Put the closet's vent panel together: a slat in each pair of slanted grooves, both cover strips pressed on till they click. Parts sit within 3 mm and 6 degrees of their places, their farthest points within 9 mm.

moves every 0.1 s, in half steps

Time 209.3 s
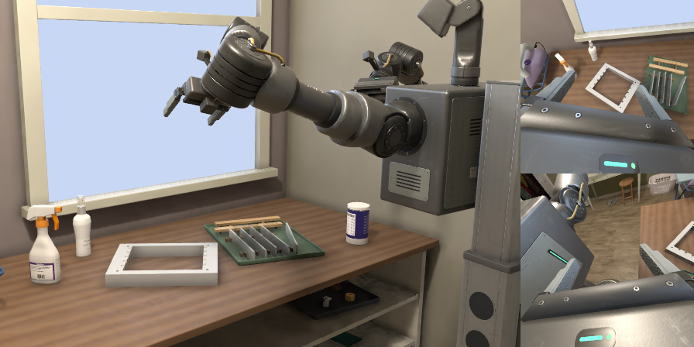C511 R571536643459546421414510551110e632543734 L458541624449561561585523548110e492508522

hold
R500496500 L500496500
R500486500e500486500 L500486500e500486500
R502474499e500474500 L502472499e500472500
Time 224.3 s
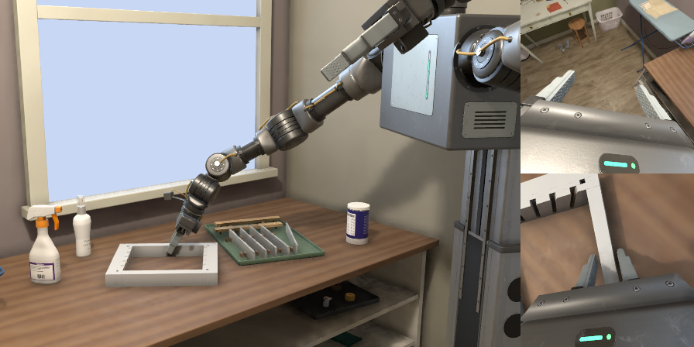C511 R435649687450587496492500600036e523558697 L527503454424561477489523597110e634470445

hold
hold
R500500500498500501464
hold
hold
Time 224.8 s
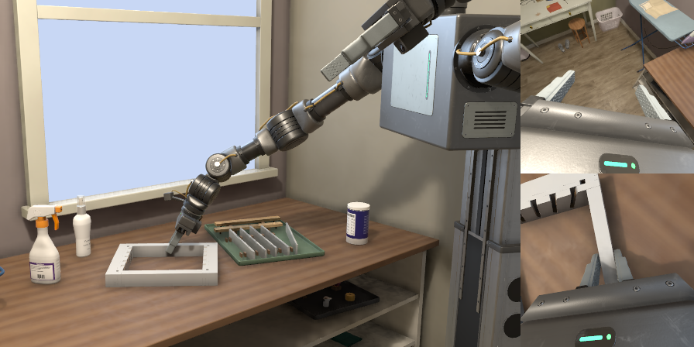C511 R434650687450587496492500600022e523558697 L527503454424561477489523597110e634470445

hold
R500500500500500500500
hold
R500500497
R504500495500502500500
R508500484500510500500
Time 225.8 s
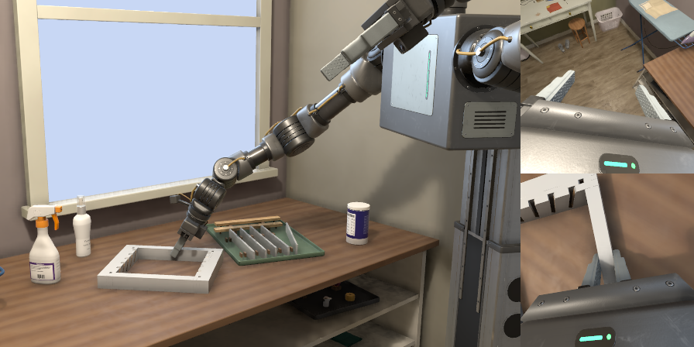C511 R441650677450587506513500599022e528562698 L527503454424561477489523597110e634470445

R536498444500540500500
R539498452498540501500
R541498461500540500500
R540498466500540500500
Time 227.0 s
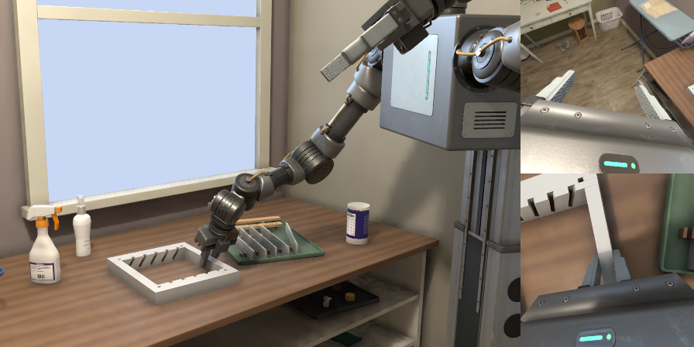C511 R467650662472587541582500557022e541579684 L527503454424561477489523597110e634470445

R539500516501542502500
R535498517500536500500
R527498517500528500500
R518498512500520500500
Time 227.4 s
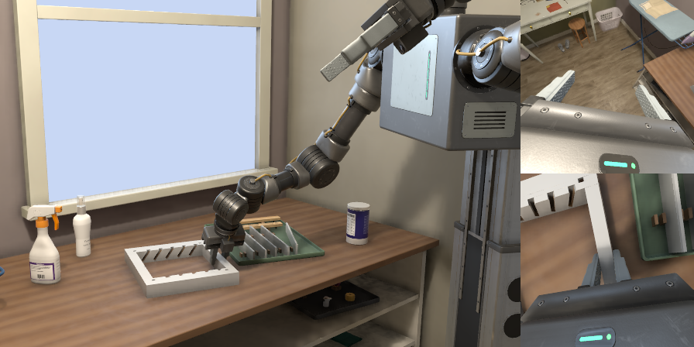C511 R474650665481587546593500538022e545582682 L527503454424561477489523597110e634470445

R509498509501512502500
R504498505501506502500
R502500503
hold
hold
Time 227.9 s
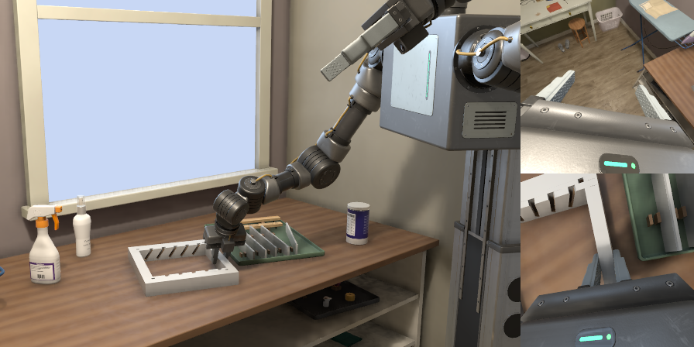C511 R474650665482587547594500535022e546582682 L527503454424561477489523597110e634470445

R500500500500504500514
hold
hold
hold
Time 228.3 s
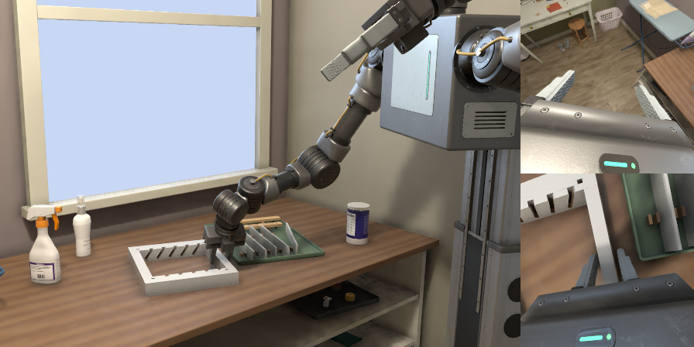C511 R474650666483587547594500534036e545582682 L527503454424561477489523597110e634470445

hold
hold
R500496500
R501490502
R501476502
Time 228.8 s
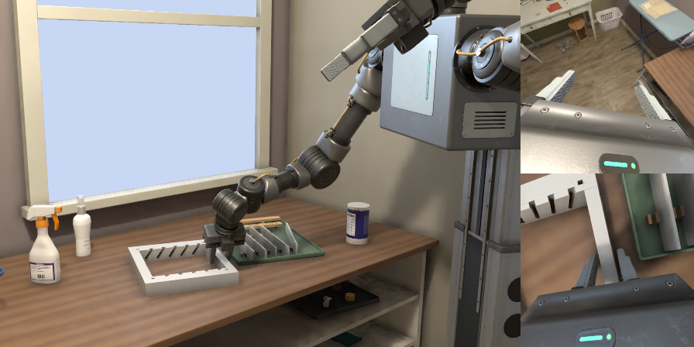C511 R474649665483587547594500534036e546582682 L527503454424561477489523597110e634470445

R501458502
R506442508500500500480
R515432524
R528436546503500500500
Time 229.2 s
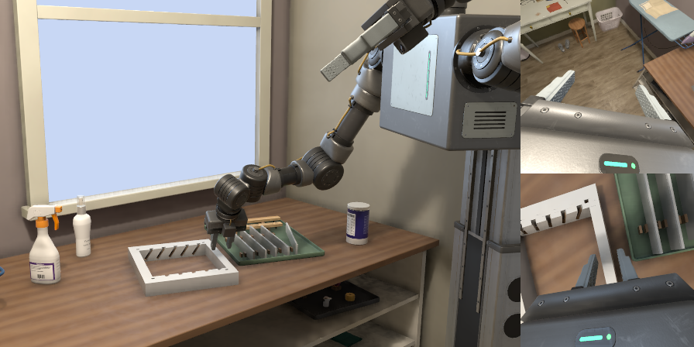C511 R476637668483587547594500534033e549584684 L527503454424561477489523597110e634470445

R545452569503498500500
R557470585503498500500
R560482593
R548502586503500500500
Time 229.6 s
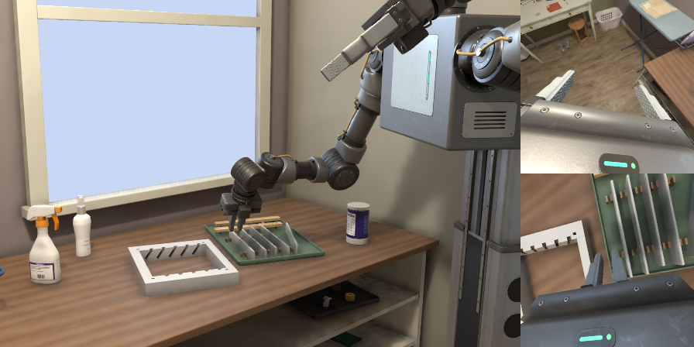C511 R486630684482586547594501534016e564586695 L527503454424561477489523597110e634470445

R531528574
R513542555
R500544537
R495530521
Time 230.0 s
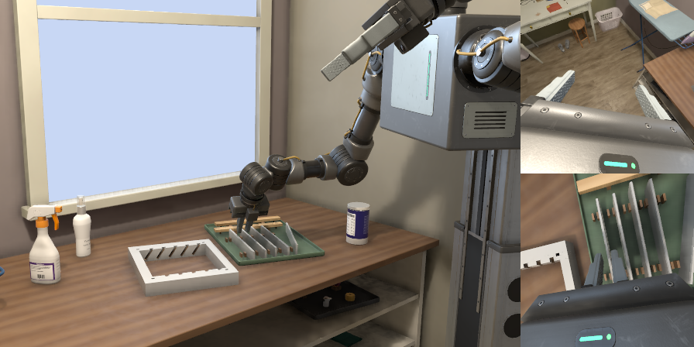C511 R490637696482586548594500534016e570584702 L527503454424561477489523597110e634470445

R497516510
R498506504
hold
hold
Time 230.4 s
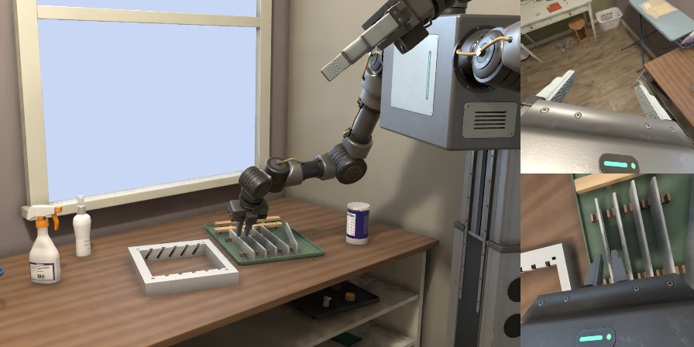C511 R490639698482586548594500534016e569583703 L527503454424561477489523597110e634470445

hold
R500502500
R500506503
R498508504
R496508505500498500500
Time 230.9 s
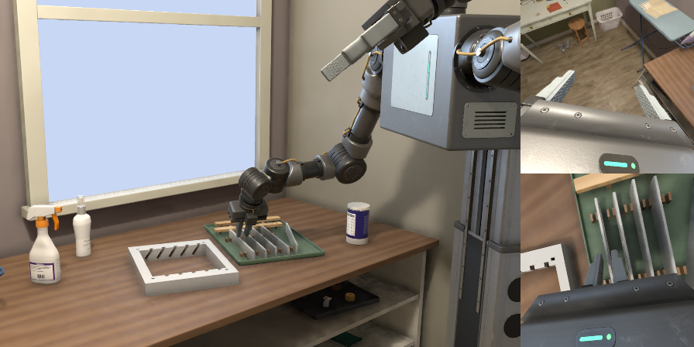C511 R490640698482586548594500534016e569583704 L527503454424561477489523597110e634470445

R496508505
R497510507
R497510507
R499508506
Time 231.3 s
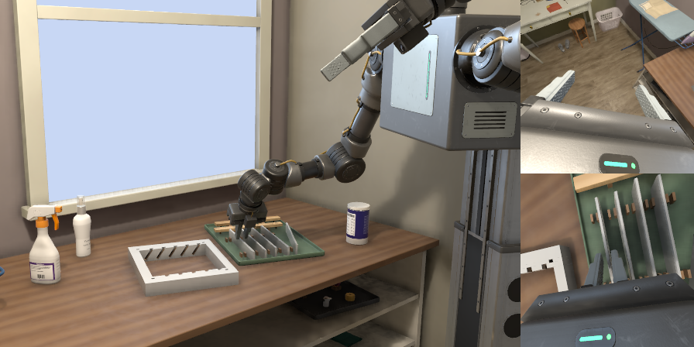C511 R489642700482586548594500535016e568583704 L527503454424561477489523597110e634470445

R499508506
R499510506
R496510505
R496510505
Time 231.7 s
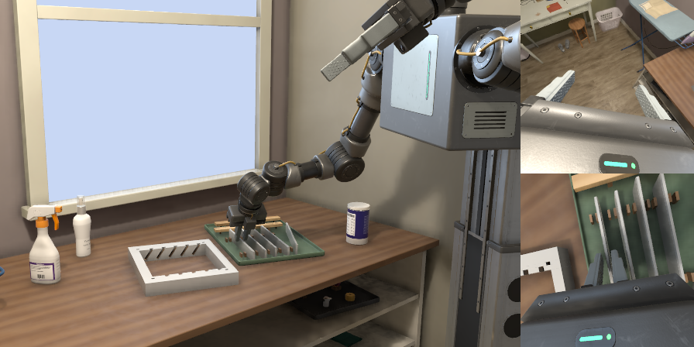C511 R488644701482586548594500535016e567582705 L527503454424561477489523597110e634470445

R499508506
R499508506
R498508504
R498506504
